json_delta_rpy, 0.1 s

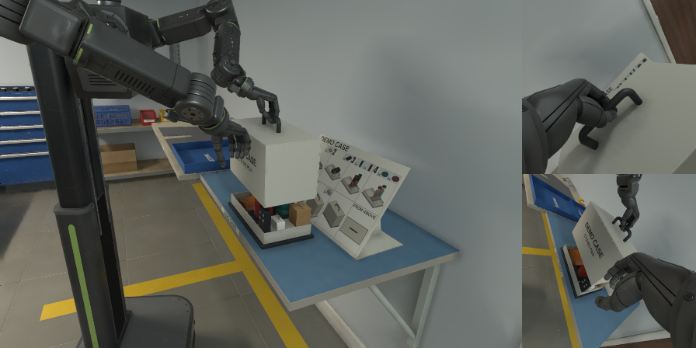R 381 -332 1121, 11 17 -98, 53 83 20, 33, tips 13 17 105, 18 62 106, 3 62 105, -11 62 102, -23 63 92. L 520 -72 1157, 29 -3 -96, -96 -6 -28, 0, tips 14 -39 102, 18 -44 104, 4 -36 102, -9 -35 101, -24 -41 91. Base. Camera 374 -1051 1357, 11 93 -36, 99 -11 3

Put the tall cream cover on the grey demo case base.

{"left": {"position": {"x": 0.0, "y": 0.2, "z": -15.7}}}
